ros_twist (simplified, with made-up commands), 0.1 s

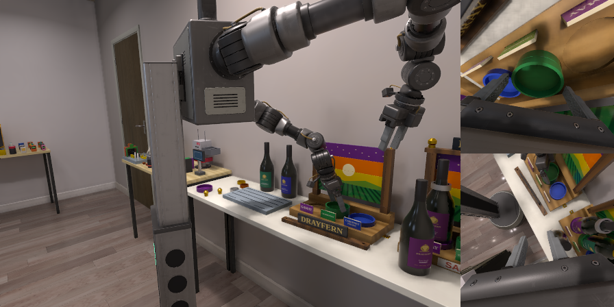R 506 -294 391, -4 34 -94, 99 10 0, 40. L 590 23 83, 33 -11 -94, 31 95 0, 110. Base. Camera -182 -925 542, 29 94 -19, 95 -31 -4

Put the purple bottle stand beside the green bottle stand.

right_twist: {linear: {x: 0.000, y: 0.000, z: 0.000}, angular: {x: 0.00, y: 0.00, z: 0.00}}
right_gripper: {position: 0.040}
left_twist: {linear: {x: -0.082, y: 0.123, z: 0.071}, angular: {x: 0.00, y: 0.00, z: 0.04}}
left_gripper: {position: 0.110}
cmd_vel: {linear: {x: 0.000, y: 0.000}, angular: {z: 0.00}}
